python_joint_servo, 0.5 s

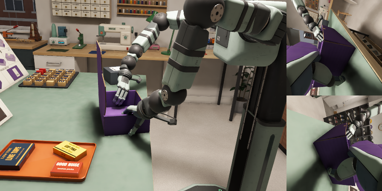R joints 85 30 55 83 3 -17 -136, 531 -37 22, 39 23 -89, -20 97 16, 15, tips 11 28 102, 17 55 104, 3 56 105, -11 58 102. L joints 107 33 2 105 -40 8 -116, 479 202 22, 43 -2 -90, -27 95 -15, 36, tips 13 -15 105, 18 -64 106, 4 -63 105, -11 -64 102. Torso joints 799. Base. Camera 473 964 442, -5 -93 -36, -100 3 5
right.servo_j([1.478, 0.523, 0.966, 1.446, 0.045, -0.289, -2.378])
right.gripper.move(0.015)
right.move_thumb(0.011, 0.028, 0.102)
right.move_index(0.017, 0.055, 0.104)
right.move_middle(0.003, 0.056, 0.105)
right.move_ring(-0.011, 0.058, 0.102)
left.servo_j([1.860, 0.579, 0.038, 1.832, -0.692, 0.136, -2.024])
left.gripper.move(0.036)
left.move_thumb(0.013, -0.015, 0.105)
left.move_index(0.018, -0.064, 0.106)
left.move_middle(0.004, -0.063, 0.105)
left.move_ring(-0.011, -0.064, 0.102)
torso.move(0.799)
base.move(0.000, 0.000, 0.000)

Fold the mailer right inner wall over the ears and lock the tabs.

right.servo_j([1.460, 0.511, 0.959, 1.431, 0.041, -0.274, -2.390])
right.gripper.move(0.035)
right.move_thumb(0.012, 0.015, 0.105)
right.move_index(0.018, 0.064, 0.105)
right.move_middle(0.003, 0.063, 0.106)
right.move_ring(-0.011, 0.064, 0.102)
left.servo_j([1.834, 0.574, 0.043, 1.821, -0.690, 0.156, -2.043])
left.move_index(0.018, -0.063, 0.106)
left.move_ring(-0.011, -0.065, 0.102)
torso.move(0.798)
